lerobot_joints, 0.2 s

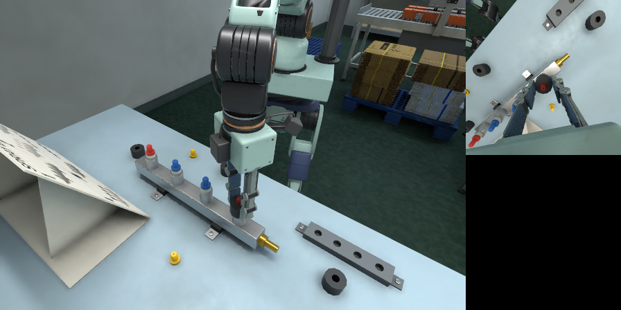R joints 5 44 10 81 -7 55 -129, 610 20 109, 0 2 -100, 70 71 1, 39. Torso joints 399. Base. Camera 931 101 496, -74 -23 -63, -31 95 3
{"j1.pos": 4.8, "j2.pos": 44.1, "j3.pos": 9.9, "j4.pos": 81.2, "j5.pos": -7.3, "j6.pos": 55.4, "j7.pos": -128.9, "grip.pos": 28, "t1.pos": 399.3, "forward.pos": 0.0, "left.pos": 0.0, "turn_left.pos": 0.0}

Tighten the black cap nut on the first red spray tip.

{"j1.pos": 0.5, "j2.pos": 43.9, "j3.pos": 3.3, "j4.pos": 81.0, "j5.pos": -2.4, "j6.pos": 55.3, "j7.pos": -103.4, "grip.pos": 21, "t1.pos": 399.2, "forward.pos": 0.0, "left.pos": 0.0, "turn_left.pos": 0.0}
